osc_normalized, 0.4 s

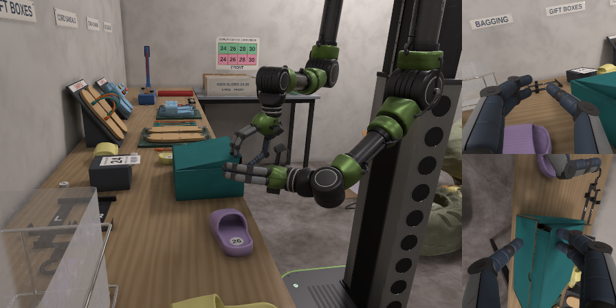R 448 67 110, 59 17 -79, 76 22 62, 52, tips 0 -34 145, 12 35 146, -12 34 147. L 517 217 133, 98 -10 17, -5 -96 -27, 22, tips 0 20 146, 12 -19 147, -12 -19 147. Base. Camera 649 943 428, -17 -93 -33, -98 17 2

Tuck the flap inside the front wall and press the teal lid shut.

[-0.022, -0.001, -0.128, -0.024, 0.070, 0.001, 0.22, 0.000, 0.000, 0.000, 0.000, -0.009, -0.001, 0.000, 0.000, -0.006, 0.000, 0.000, 0.000, 0.000, 0.000, 0.000, 0.65, 0.000, 0.000, 0.000, 0.000, 0.000, 0.000, 0.000, 0.000, 0.000, 0.000, 0.000, 0.000]
